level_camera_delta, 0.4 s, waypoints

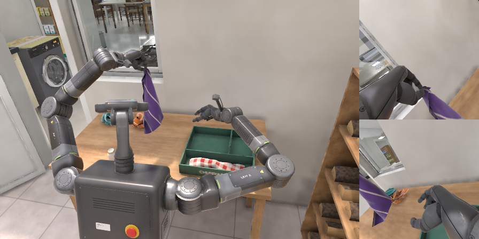R 41 653 1056, -85 50 18, 21 0 98, 28, tips 15 17 125, 15 77 126, 6 44 74, -10 40 66, -22 39 60. L -194 408 1124, 34 82 46, -49 58 -66, 0, tips 16 -40 123, 16 -54 124, 7 -45 63, -10 -43 56, -22 -42 51. Base. Camera 1605, -3 53 85, 100 6 0

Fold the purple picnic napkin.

R500500500500500500501t500500500i500500500m500500500r500500499l501500499 Lt501483493i503515493m500500501r500500500l500500500 B500500500
